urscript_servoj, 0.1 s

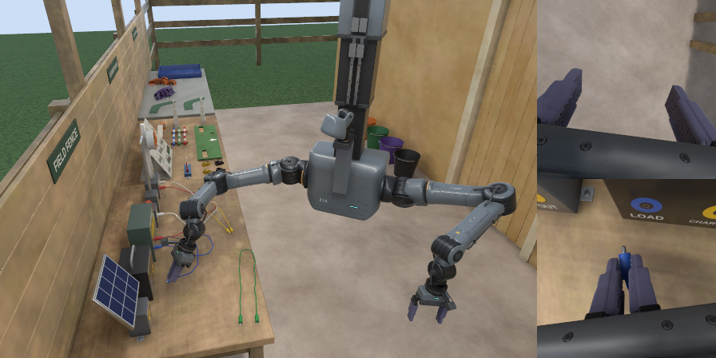R joints 74 62 -64 83 -77 -33 -42, 618 -514 76, 47 -28 -84, -60 -80 -7, 12. L joints -28 111 15 124 -60 4 -24, 395 402 23, 14 -6 -99, 37 -92 11, 94. Torso joints 327. Base. Camera 1463 249 1127, -80 -34 -50, -39 92 0
servoj([1.2936, 1.0861, -1.1151, 1.4428, -1.3364, -0.5764, -0.7251]) # right
rq_move(222) # right
servoj([-0.4952, 1.9322, 0.2692, 2.1560, -1.0415, 0.0715, -0.4211]) # left
rq_move(0) # left
set_torso([0.327])
set_base([0.000, 0.000, 0.0000])

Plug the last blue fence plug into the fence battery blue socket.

servoj([1.2994, 1.0595, -1.1109, 1.4157, -1.3845, -0.6260, -0.5738]) # right
rq_move(255) # right
set_base([0.000, 0.000, -0.0001])
